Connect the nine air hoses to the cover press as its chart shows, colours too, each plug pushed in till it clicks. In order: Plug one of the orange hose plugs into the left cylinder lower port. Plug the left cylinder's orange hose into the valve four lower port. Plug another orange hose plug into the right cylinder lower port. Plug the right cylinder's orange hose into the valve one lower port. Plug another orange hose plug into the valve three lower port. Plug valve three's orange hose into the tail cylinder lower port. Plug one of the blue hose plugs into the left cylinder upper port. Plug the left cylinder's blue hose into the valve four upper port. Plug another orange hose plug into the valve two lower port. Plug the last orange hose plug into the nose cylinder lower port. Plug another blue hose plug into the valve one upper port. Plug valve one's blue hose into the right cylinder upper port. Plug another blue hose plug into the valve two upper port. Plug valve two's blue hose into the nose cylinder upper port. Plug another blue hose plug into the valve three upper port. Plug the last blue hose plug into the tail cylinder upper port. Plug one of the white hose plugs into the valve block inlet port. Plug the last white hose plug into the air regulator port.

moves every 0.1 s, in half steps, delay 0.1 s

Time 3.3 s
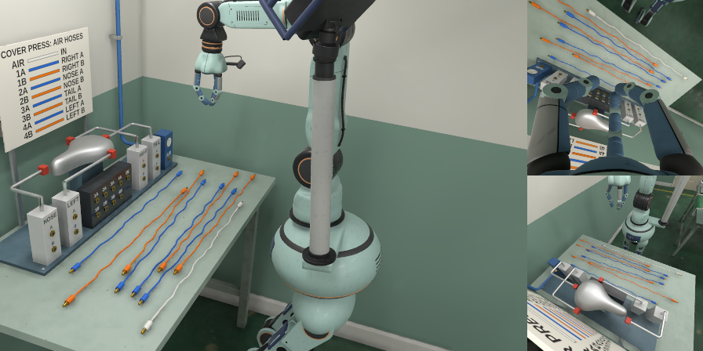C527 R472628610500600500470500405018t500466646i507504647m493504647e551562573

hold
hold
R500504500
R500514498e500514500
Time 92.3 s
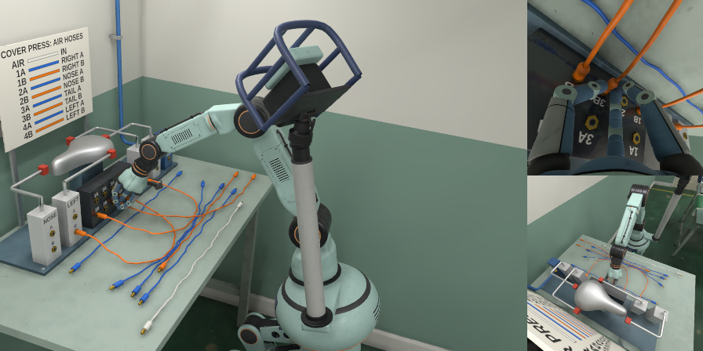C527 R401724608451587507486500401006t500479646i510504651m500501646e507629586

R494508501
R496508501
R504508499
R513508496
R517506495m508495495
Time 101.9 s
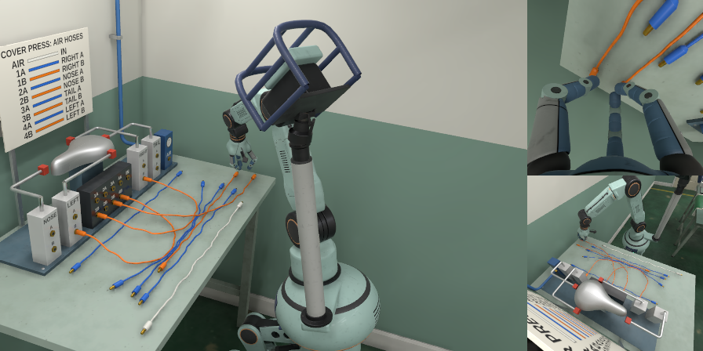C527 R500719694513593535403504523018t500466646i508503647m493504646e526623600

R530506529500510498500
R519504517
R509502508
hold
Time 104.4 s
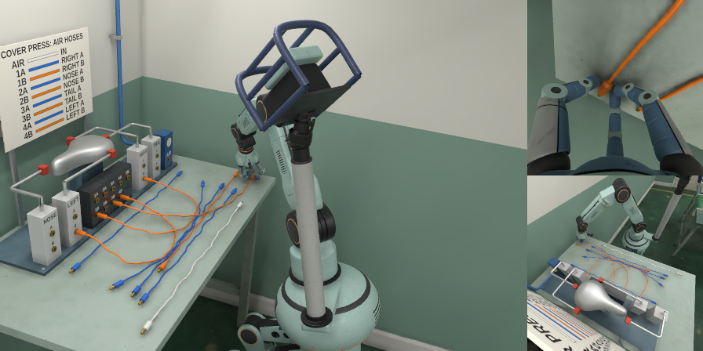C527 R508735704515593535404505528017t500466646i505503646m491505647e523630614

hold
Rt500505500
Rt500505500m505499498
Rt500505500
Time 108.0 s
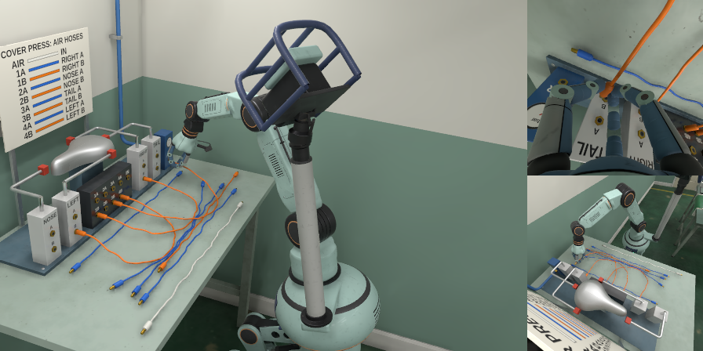C527 R435719678467593513463500407007t500476645i502500645m493501647e513632607

R468536495500494500500
R480526497
R492516501
R498508500
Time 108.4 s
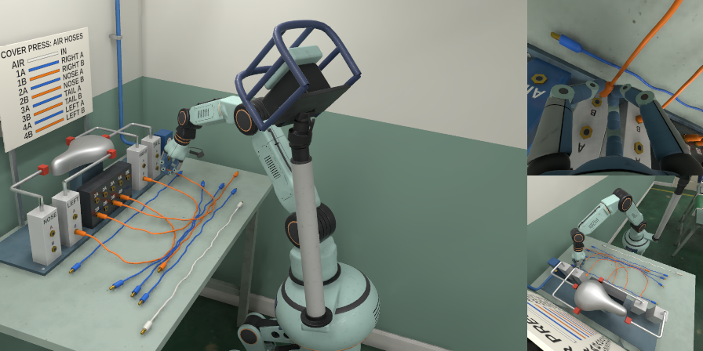C527 R429725676466593511468500405007t500476646i502500645m493501648e508637610

hold
hold
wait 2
R493492503500498502500
R489486506
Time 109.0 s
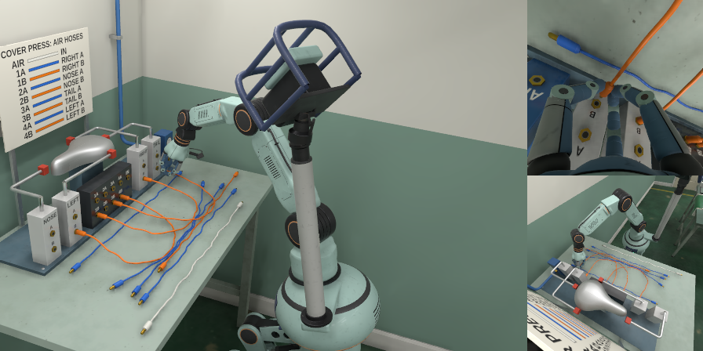C527 R429726676466593511468500405007t500476646i502500645m493501648e508637610

R489490506500498502500
R489498504
R489500504
R489500504
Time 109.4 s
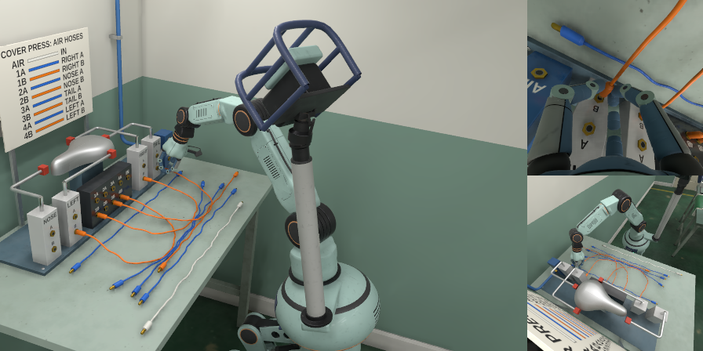C527 R427724677465593511470499405007t500476646i502500645m493501648e507639611

R489500502
R489502502
R487502504
R483502505t500520490i475487479m530486475
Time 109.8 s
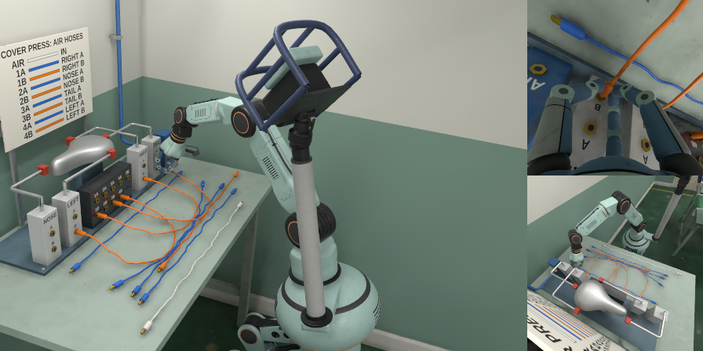C527 R425724678465593511470499405007t500476646i503500645m493501647e505640612

R481502505t500522489i472486476m532484472
R483504505t500525487i470484472m535483468
hold
hold
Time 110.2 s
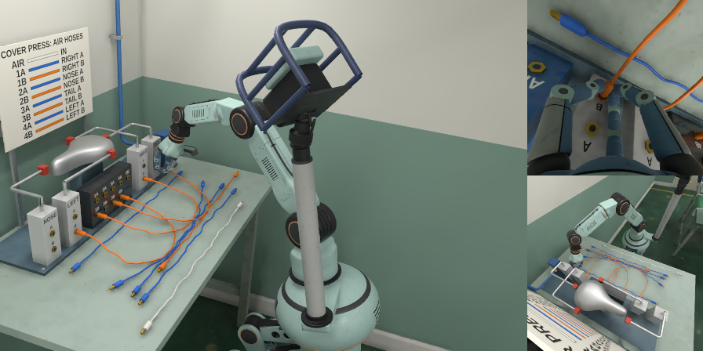C527 R423725679465593511469499405006t500476645i504500645m494501647e504642613

R491502503m533483469
R494500501
hold
hold
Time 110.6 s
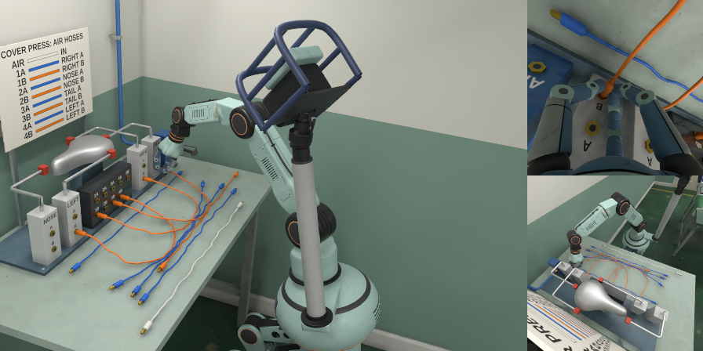C527 R423724679465593511469499405006t500476645i504500645m495500647e504642613

Rt500488500i503504501m499503499
Rt500485500m498504500
Rt500486499
Rt500491500m499503500
Rt500502500m497503499
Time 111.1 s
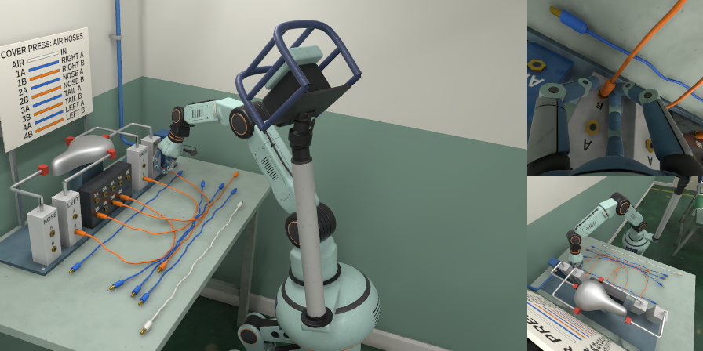C527 R423724679464593511470499405018t500464645i508503646m494503647e504642613

Rt500506501i499501500m496503500
Rt500507501m494503500
Rm493503502
Rt500502500m491502503
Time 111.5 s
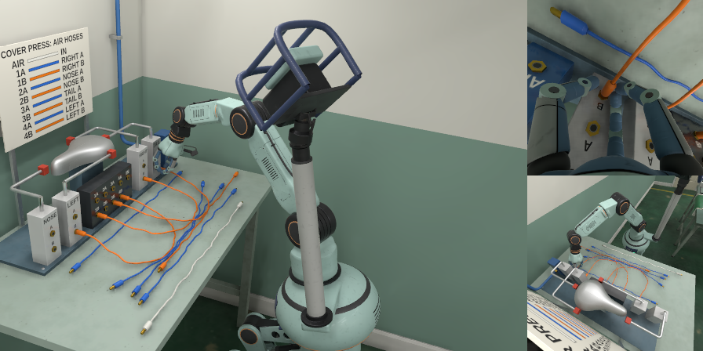C527 R423725679464593511470499405017t500467645i509504647m495504645e504642613

Rm490501505
Rm489500505
hold
R496500499500500498500t500503501i496498500m505497499
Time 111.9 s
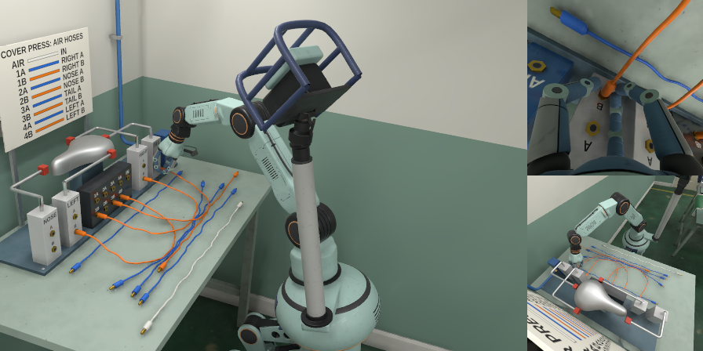C527 R423725679463592511470499405018t500469646i508504647m491505648e505641613

R502500498500496500500
R511502496501492504500t500503501m506497498
R521502495503488509500t500504500
R525498496504484513500t500505500
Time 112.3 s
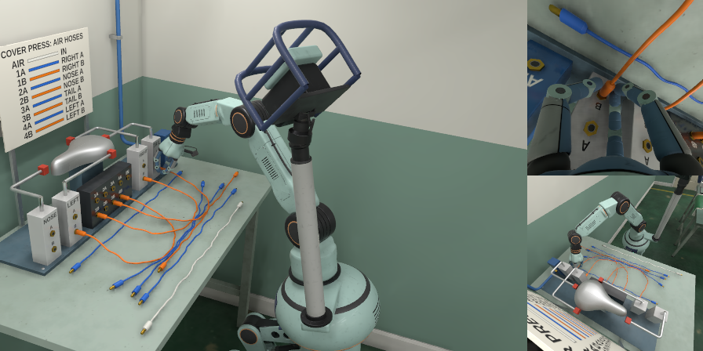C527 R424725678462592510473499404013t500471646i506503648m493503648e506640613

R520500499504482515500t500505500
R514500500502484512500t500505500
R508502501501490508500t500505500
Rt500505500
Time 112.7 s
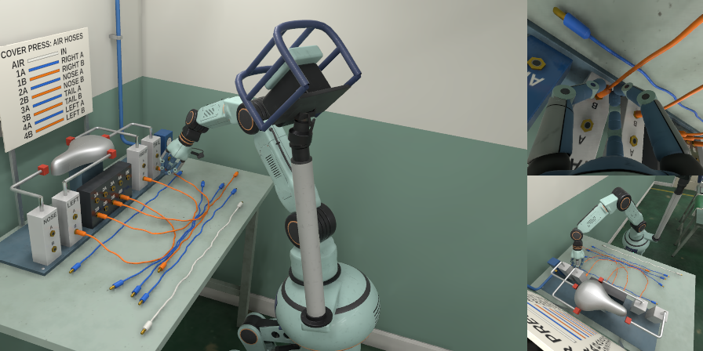C527 R428725678452587507485500401009t500477647i506503648m493503648e510637612

Rt500501500i497499499m505498498
Rt500505498i490495495m511494494
R498500502t500506497i489495494m512494493
R493498503
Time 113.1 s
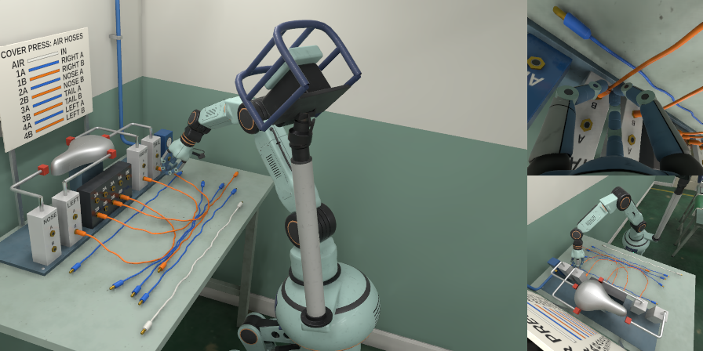C527 R428725678450586506487500401006t500480646i506501647m494502648e510637612

R487498504
R481500505
R475502506
R467502505
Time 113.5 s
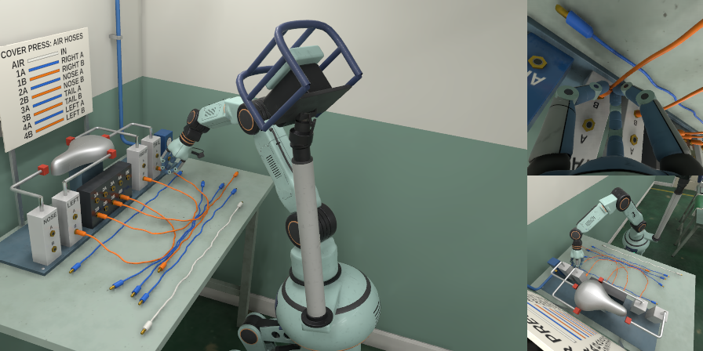C527 R427724679451587506487499401005t500481645i506501648m496504647e510638613

R467502505
R477506504t500506498i485494492m509493494
R486506502t500507498
Rt500506498i487492492m507495496
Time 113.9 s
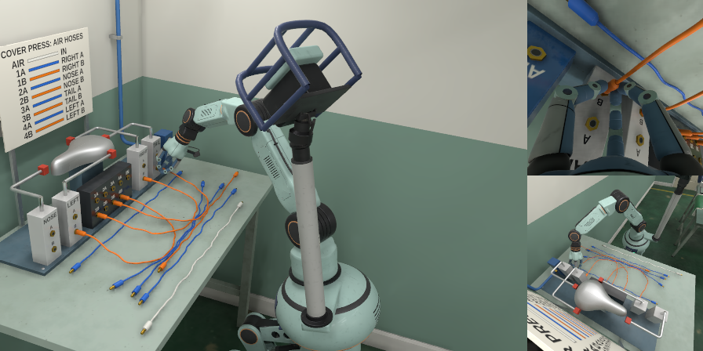C527 R423724680450587507487500401006t500479646i509505649m498502646e508639614

hold
R496506499
R511504496i486492493
R526504492
R523504494
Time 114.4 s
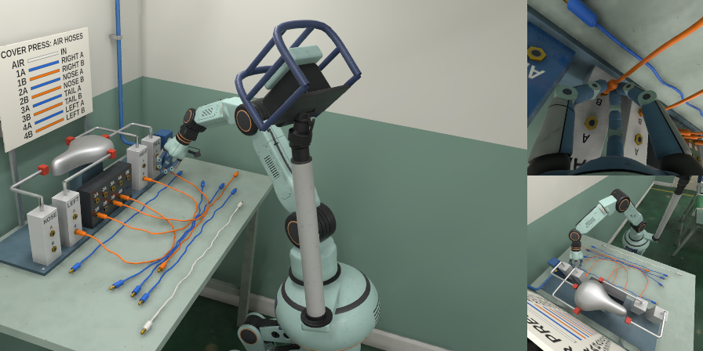C527 R424724679450586507487500401007t500479646i507505649m496501647e508639613

Ri489493493
hold
Ri489494493
Rt500491500i501502498m498503499
Rt500485499
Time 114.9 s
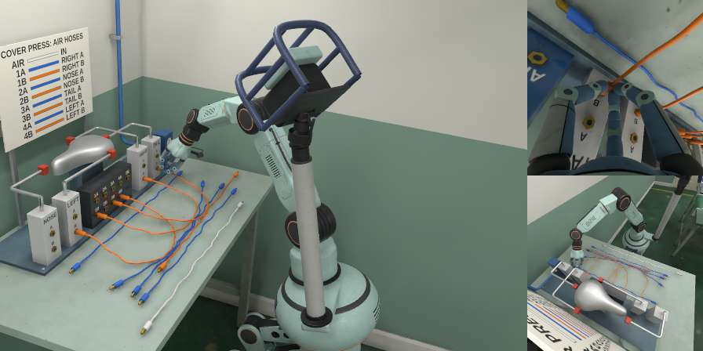C527 R426724679450586506487500401005t500480646i506502648m495501647e510637613

Rt500487498
Rt500487499
Rt500496501i499500500
Rt500500502
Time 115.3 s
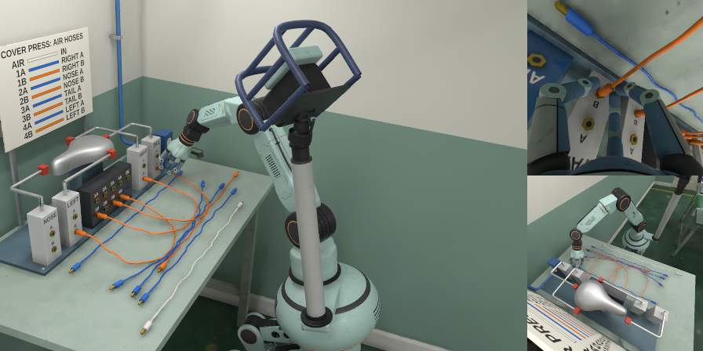C527 R427724679450586506487500401018t500466644i508504647m493503646e510637613

hold
hold
hold
hold
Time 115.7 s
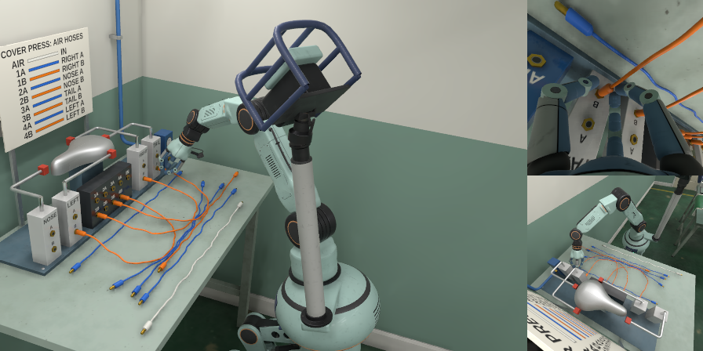C527 R427724679450586506487500401018t500466646i507504647m493504646e510637613

R502500498t500505500i496498499m504498500
R503500496
R505502497i496498500
R505504497t500505500m503499499
R504502499
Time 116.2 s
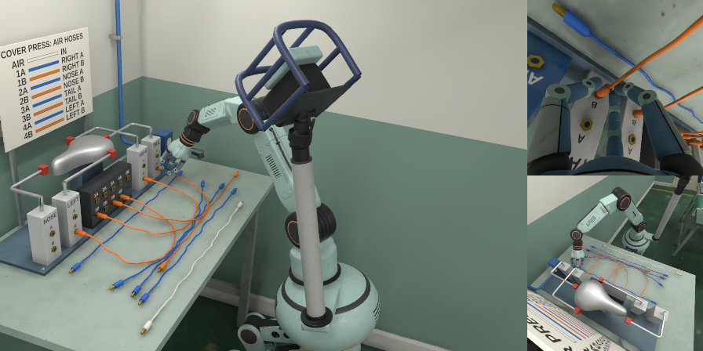C527 R427725678450586506487500401013t500470646i507503648m493502648e510637612

R504500501t500505500
Rt500505500
Rt500505500
Rt500505500
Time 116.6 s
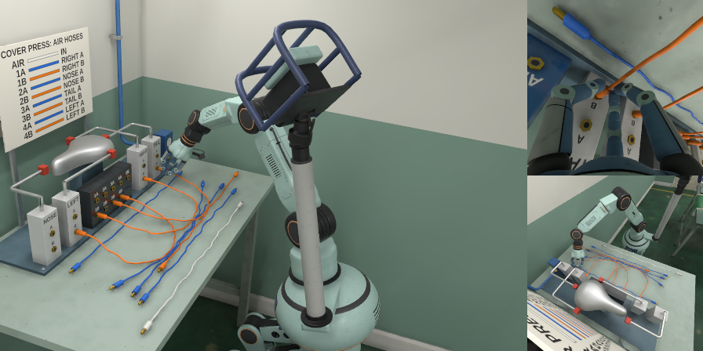C527 R428725678450586506487500401009t500477646i506503648m493502648e510637612

R500500502t500505500
R496500501t500505498i490495494m510496495
R493498503i489494494
R487498504t500505498i488494494m511495495
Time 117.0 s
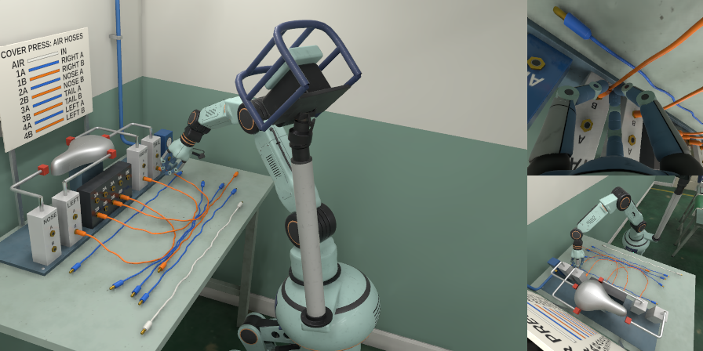C527 R428725678450587506487500401006t500480646i506502648m494503648e510637612

R481498505
R473502506m510495495
R466504507
R473504504i486494492m509493494
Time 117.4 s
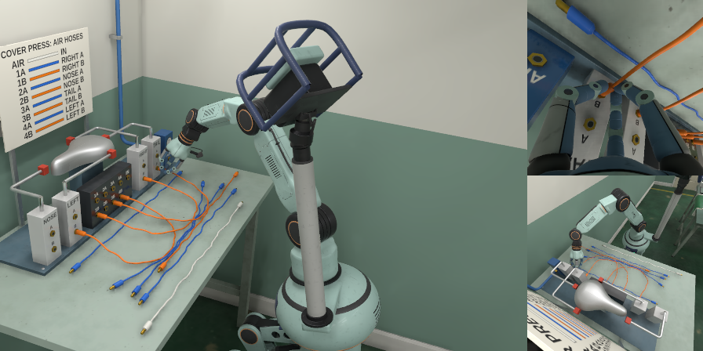C527 R425724679451587506486499401007t500479646i509503650m497504647e509638613

R479504503t500507497i483491490m509493494
Rt500509496i482490489m510492493
R490504500t500510496i481489488m511492492
Rt500511496i480489488m512491492
R494504499i479488487m513491491
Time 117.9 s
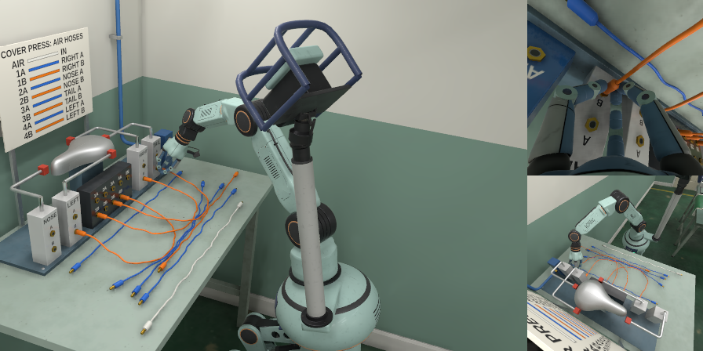C527 R423724680451587506486500401007t500479646i509504650m498503646e507640614

R511502496t500512495i478488486m513490490
R526500492500498500500t500513495i477487485m515490489
R523502494t500515494i477487484m517490488
Rt500516493i476487483m517490487
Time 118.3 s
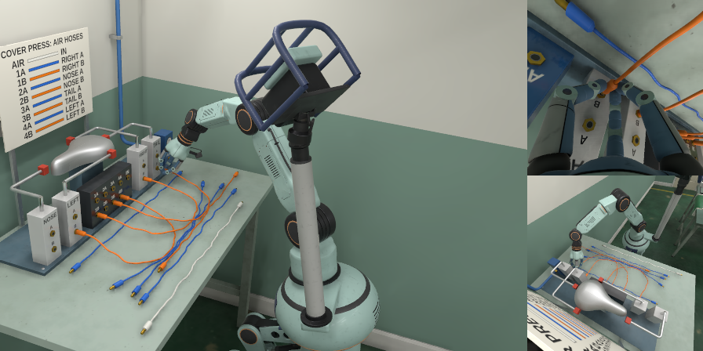C527 R426724679450587506487500401006t500478647i508503650m498501646e509638613

Rt500517492i475487482m518489486
R500500500t500518492i474486481m519489485
Ri473486480m520488485
Rt500519491i472485479m521488484
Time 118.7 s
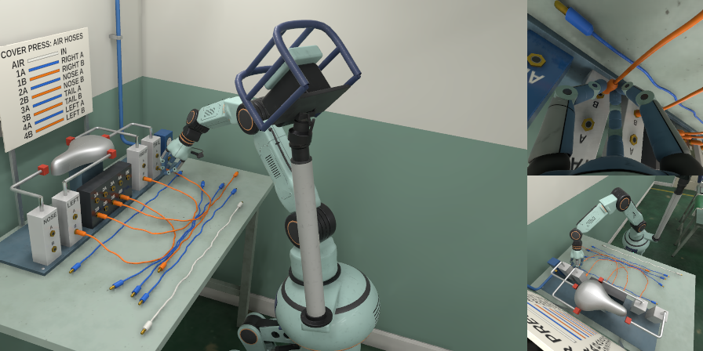C527 R427724679450587506487500401006t500478647i508503649m498501646e510637613

Rt500520491i471485478m521487483
R496500497t500521490i470484477m522487482
R494500497i469484476m523486481
R490500498t500522489i468483474m524486479
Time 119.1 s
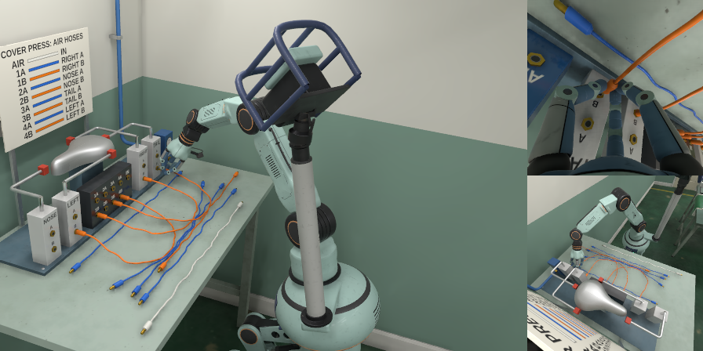C527 R426724678450587506487500401006t500478647i508503649m498501646e510637613

R486502502t500523488i467483473m525485478
R479502503i466482472m525485477
R477500504t500524488i465482471m526484477
R477502504t500524488i464481469m526483476
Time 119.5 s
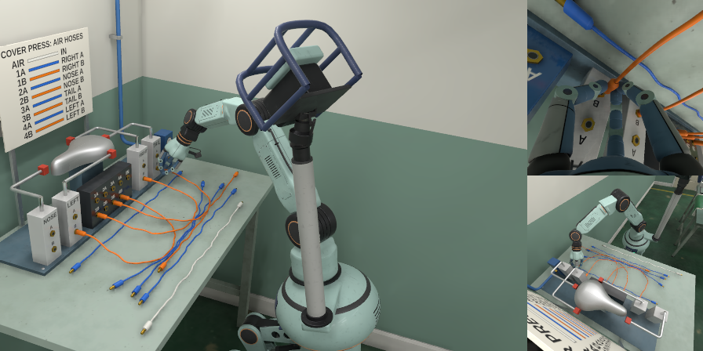C527 R424724679451587506487500401005t500480646i509503650m500502645e508639613

R481504505t500523488i463480468m526482475
Rt500515491i466487470m526487476
Rt500493504i495505498m497504502
R500498500t500497504
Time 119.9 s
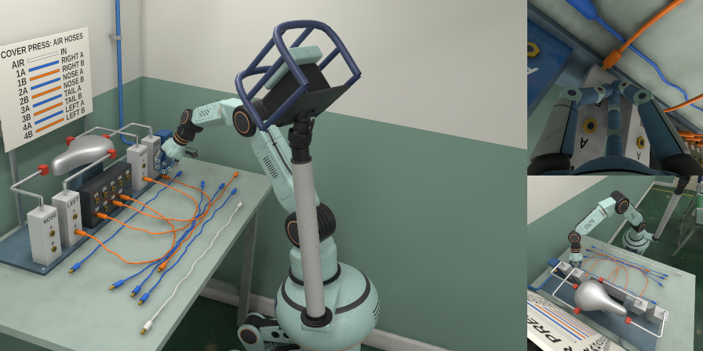C527 R421725679450587506487500401000t500488643i508497648m499498645e507640614

R502500498
R513500496t500502501i495501498
R521498495t500505500
R519498495t500505500
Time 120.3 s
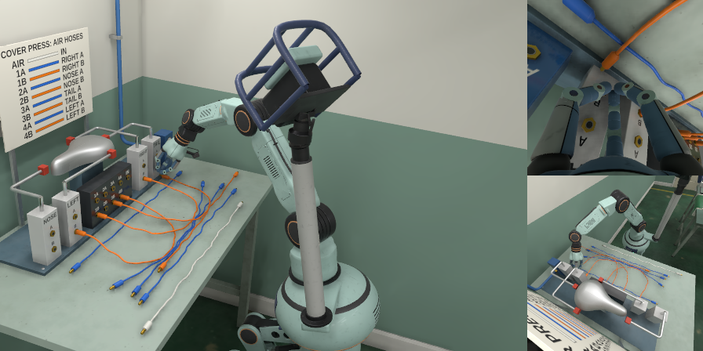C527 R423725679450587506487500401003t500486646i507503648m494501647e508639614

R511498498t500505500
Rt500505500
Rt500505500
R500500500t500493500i500501498m499502499
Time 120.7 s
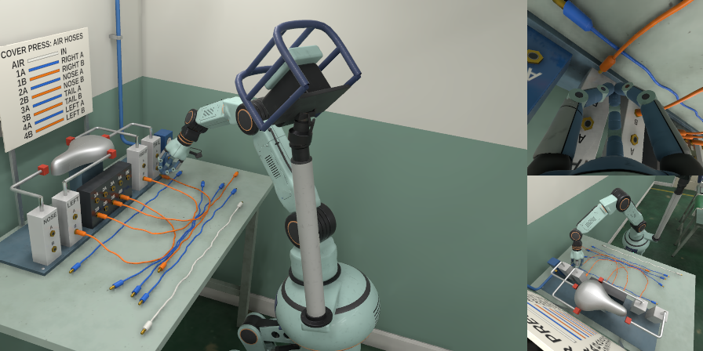C527 R425724678450587506487500401000t500490647i507503648m494503648e509638613

Rt500490498
Rt500490498
Rt500486499
Rt500484501
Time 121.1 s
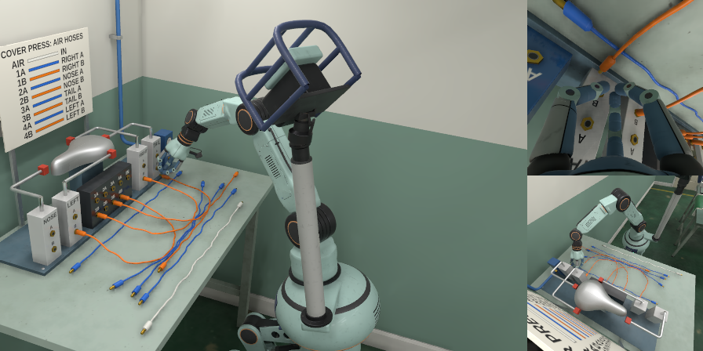C527 R425724678450587506487500401008t500481646i507504647m493504647e509638613

hold
hold
hold
hold
hold
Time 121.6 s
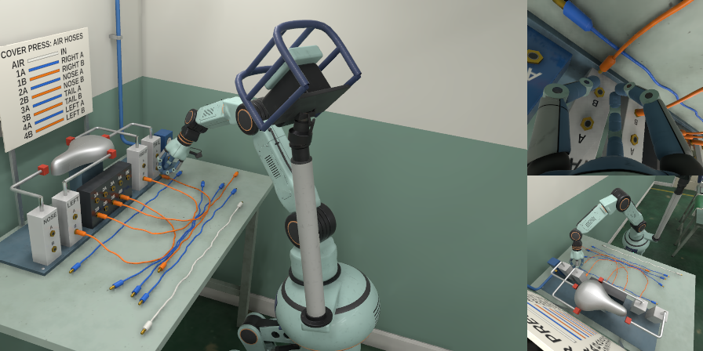C527 R425724678450587506487500401018t500467647i507504647m492504647e509638613

R510500500500506498500
R523502498501512494500
R533504495502518490500
R537508496502526486500
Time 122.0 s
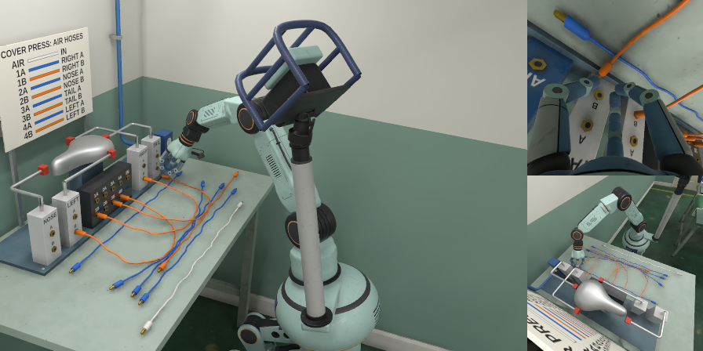C527 R429725678453588509481501402018t500466647i507504647m492504647e510636611

R535520496501528484500
R527530496501528484500
R514538498500518490500
R506542499501508494500
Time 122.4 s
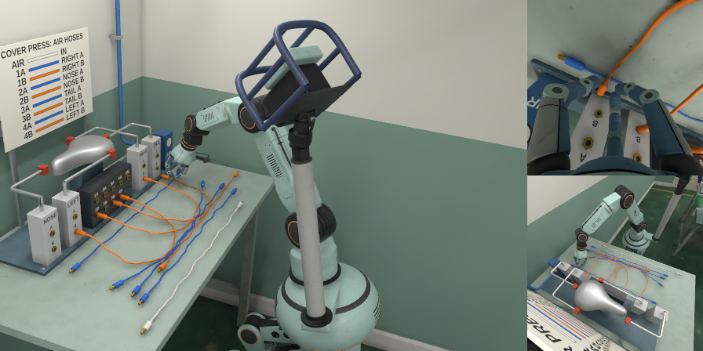C527 R436730677466592518462504407018t500466647i507504647m492504647e511634608

R502532500
R500518500
R500510500
Ri501500501m501500500
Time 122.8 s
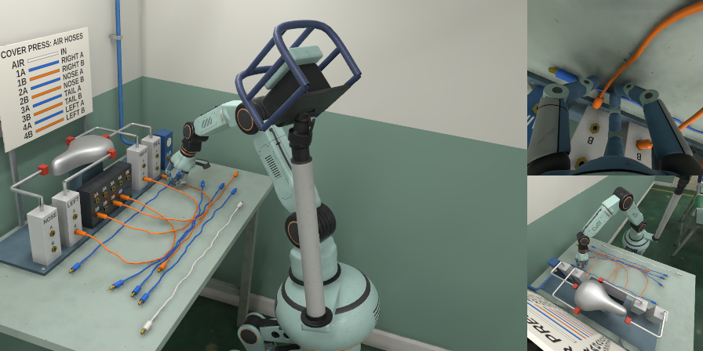C527 R436735677468593519461505408017t500466647i506504646m492504647e509636609

Ri502501503
Ri504502504
Ri506503505
Ri508504505
Rt500506500i499499500m505497499
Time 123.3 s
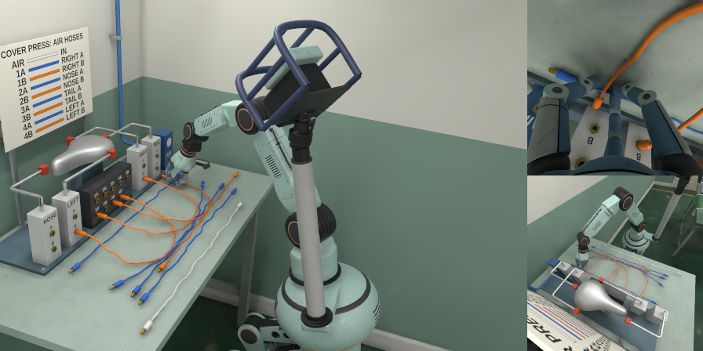C527 R436735677468593520461506408017t500466647i505503646m491505648e509636609

hold
Rt500506500
Rt500506500
Rt500506500
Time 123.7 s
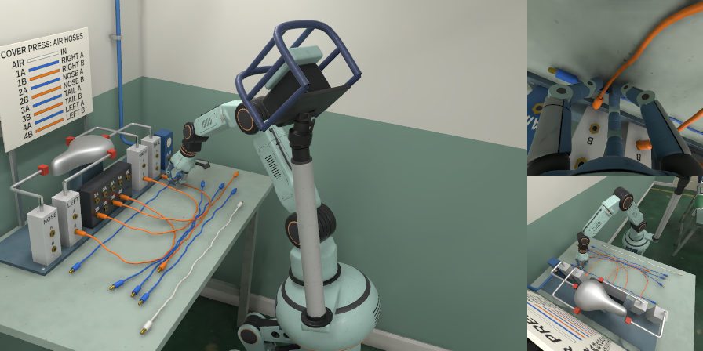C527 R436735677468593520461506408011t500472647i504502646m492503648e509636609

Rt500506500
Rt500506500i497499501m507498499
Rt500506500i496499501m508497499
Rt500506500m508497498
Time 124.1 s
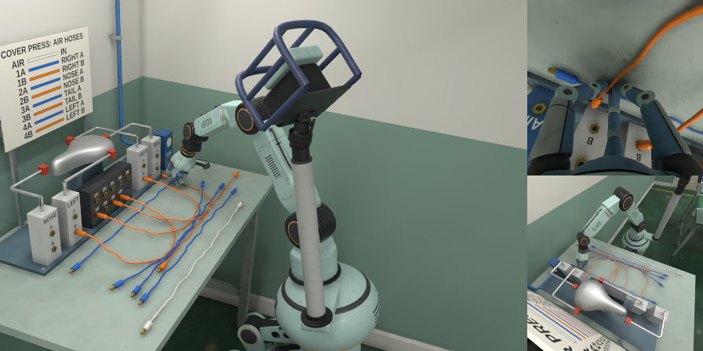C527 R436735677468593520461506408006t500479647i504501646m492503649e509636609

Rt500506500
Rt500507499
Rt500508499
Rt500507497i492496496m513495493
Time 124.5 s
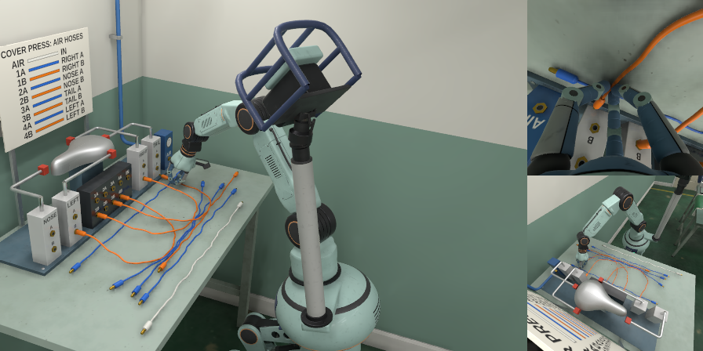C527 R436735678468593520461506408003t500483648i503501648m492502650e509636609

Rt500515492i482490487m523488484
Rt500523487i474485478m533483475
Rt500524486i471484475m534482472
R504498499
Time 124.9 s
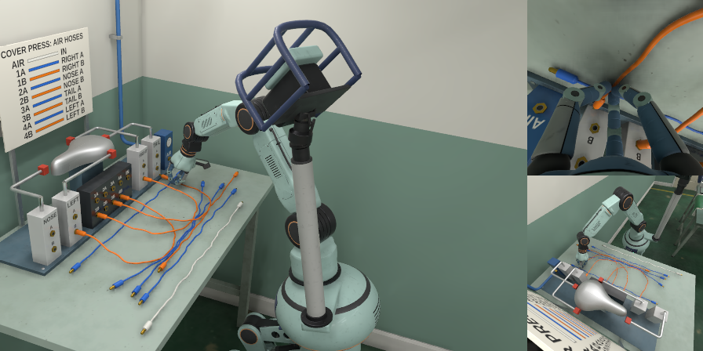C527 R436735677468593520461506408001t500485647i503501647m493502650e509636609

R513490496
R525480494i472485476m533484473
R536474490t500517491i479489484m526488482
R551480486500498500500t500512494i484492490m520492487
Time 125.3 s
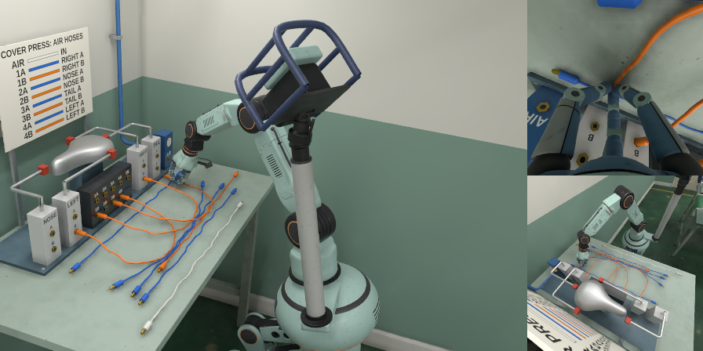C527 R439733677468593519461506408000t500486647i503501647m493501649e511634607

R559490483
R553502484498498500500
R536514490
R521518495
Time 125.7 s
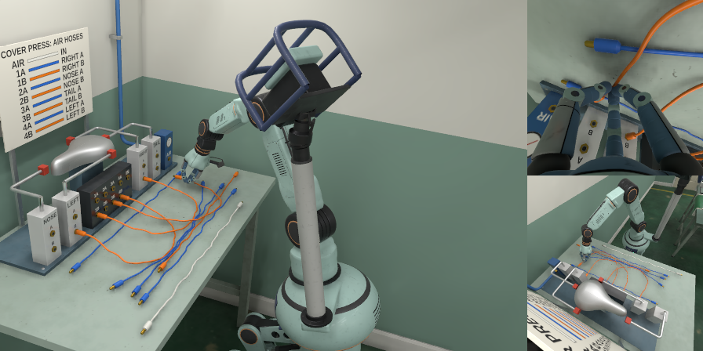C527 R451731674467592519462505408001t500485647i503501648m493502650e517628603

R509514497
R502508498
hold
hold
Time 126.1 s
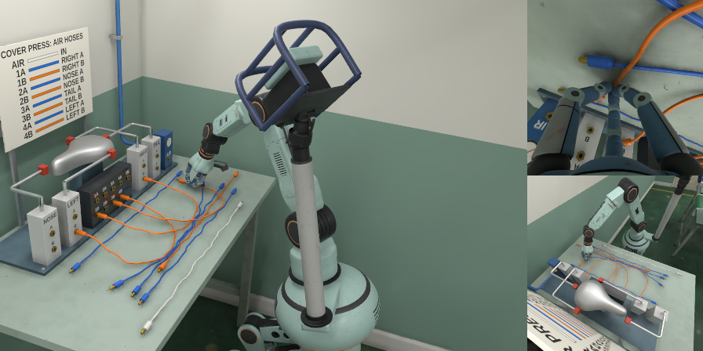C527 R454734673467593518462505408001t500485647i503501648m493502650e518628603

hold
Rt500493498i505504501m497504500
hold
Rt500492499
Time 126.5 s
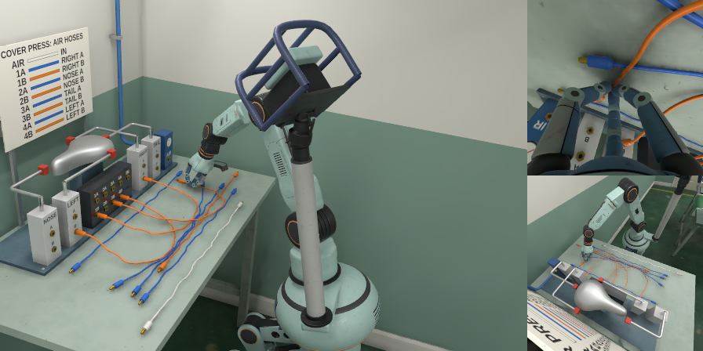C527 R454734673467593518462505408002t500484647i503501647m492502650e518628603

Rt500488500i502502499m501501498
Rt500487501m502499497
Rm503499497
hold
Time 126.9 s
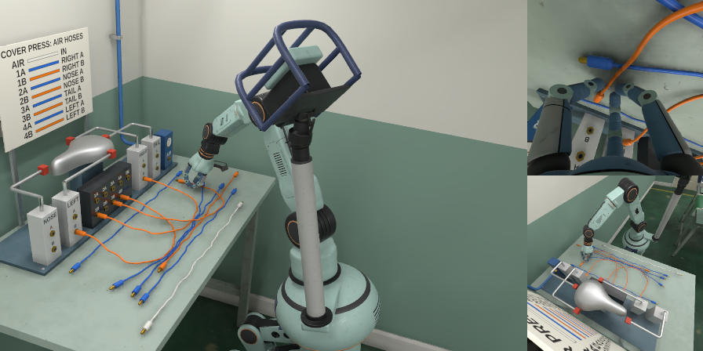C527 R454734673467593518462505408015t500471646i507504647m491505648e518628603

hold
hold
R495482503
R485468506502498500500
